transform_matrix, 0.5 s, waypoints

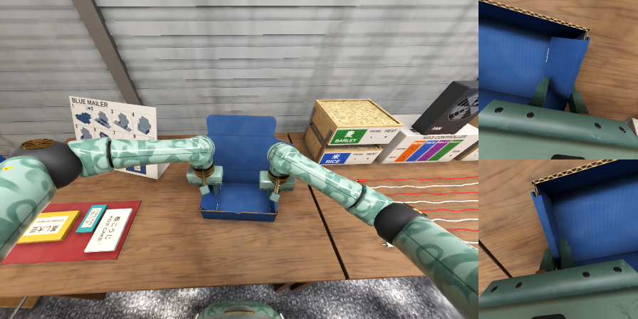R 470 -123 40, 3 0 -100, 5 100 0, 10. L 479 111 54, -1 -1 -100, 4 100 -1, 35. Base. Head 0 46. Camera 150 0 567, 69 0 -72, 0 -100 0
right matrix: -0.998 0.054 0.025 0.470 0.054 0.999 -0.004 -0.123 -0.026 -0.003 -1.000 0.040; gripper: 0.010
left matrix: -0.999 0.044 -0.008 0.479 0.044 0.999 -0.008 0.111 0.007 -0.009 -1.000 0.054; gripper: 0.035
base: 0.000 0.000 0.000
head: 0.001 0.802

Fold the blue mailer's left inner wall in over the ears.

right matrix: -0.998 0.056 0.025 0.470 0.056 0.998 -0.007 -0.123 -0.026 -0.005 -1.000 0.040; gripper: 0.009
left matrix: -0.999 0.045 0.001 0.479 0.045 0.999 -0.007 0.122 -0.001 -0.007 -1.000 0.039; gripper: 0.012
